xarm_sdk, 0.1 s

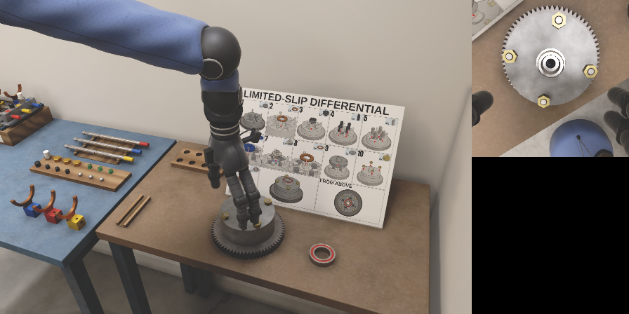R 548 -698 931, 1 0 -100, -96 -29 0, 131, tips 0 -78 177, 15 75 179, -15 76 178. Base. Camera -131 -588 1524, 81 -15 -57, -22 -97 -6
arm.set_servo_cartesian([547.6, -698.1, 930.8, -179.8, -0.3, -72.9])
arm.set_gripper_position(731)
arm.move_thumb(0.0, -77.9, 176.9)
arm.move_index(15.2, 75.5, 178.6)
arm.move_middle(-15.2, 75.7, 178.4)
base.move(0.0, 0.0, 0.0)

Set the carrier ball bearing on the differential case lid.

arm.set_servo_cartesian([533.1, -721.0, 931.6, -179.8, -0.2, -72.4])
arm.set_gripper_position(648)
arm.move_thumb(0.0, -71.4, 176.4)
arm.move_index(15.2, 64.9, 178.1)
arm.move_middle(-15.2, 64.1, 177.9)
